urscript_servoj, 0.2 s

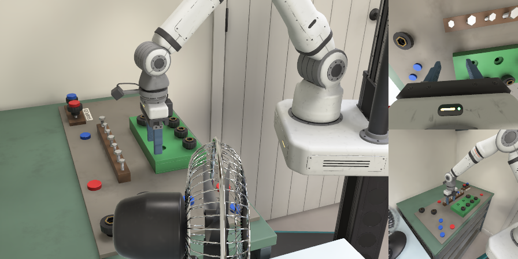R joints -29 32 101 0 47 11, 533 261 106, 1 0 -100, 32 -95 0, 62. Torso joints 463. Camera 424 1285 658, 1 -89 -45, -100 -1 1
servoj([-0.5068, 0.5534, 1.7666, -0.0079, 0.8164, 0.1914])
rq_move(111)
set_torso([0.463])

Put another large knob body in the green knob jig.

servoj([-0.5854, 0.6173, 1.6601, 0.0012, 0.8550, 0.2725])
